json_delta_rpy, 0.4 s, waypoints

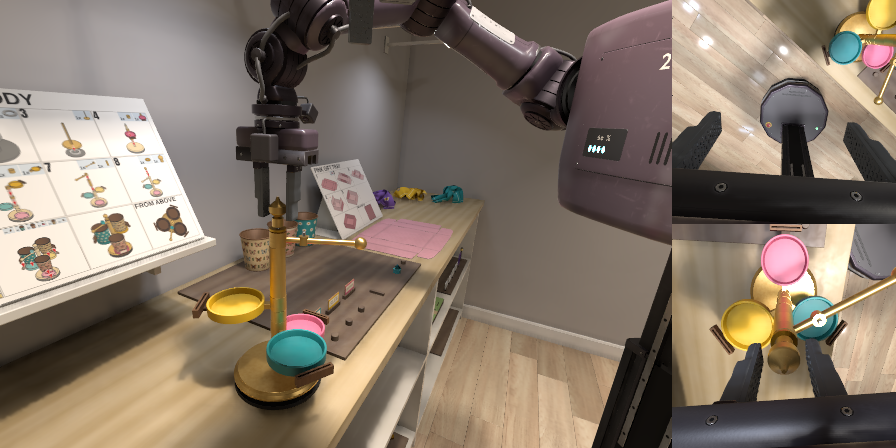R 581 -115 307, 0 0 -100, -89 46 0, 38. L 498 118 521, 0 0 -100, 0 -100 0, 110. Base. Camera 557 398 443, -12 -95 -29, -99 12 4

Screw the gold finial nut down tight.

{"right": {"position": {"x": 0.1, "y": -0.1, "z": -0.9}, "rotation": {"roll": 0.1, "pitch": 0.1, "yaw": 47.3}}, "left": {"position": {"x": 0.5, "y": -0.6, "z": -0.2}}, "base": {"forward": 0.0, "left": 0.2, "turn_left": 0.0}}
